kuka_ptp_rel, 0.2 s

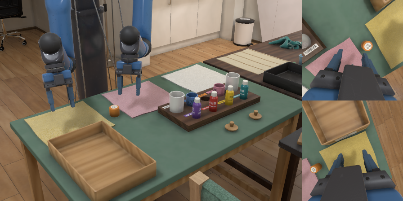R joints 29 0 131 7 -112 -15, 416 -378 877, 33 -6 -94, -18 -98 0, 60. L joints -43 14 110 0 -109 -1, 419 -98 853, 18 -17 -97, -69 -72 0, 62. Torso joints 606. Base. Camera 1490 -761 1458, -72 52 -46, 59 81 -1

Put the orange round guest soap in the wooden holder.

L: PTP_REL {A1 -3.79, A2 2.01, A3 -3.66, A4 -1.00, A5 0.80, A6 3.39}
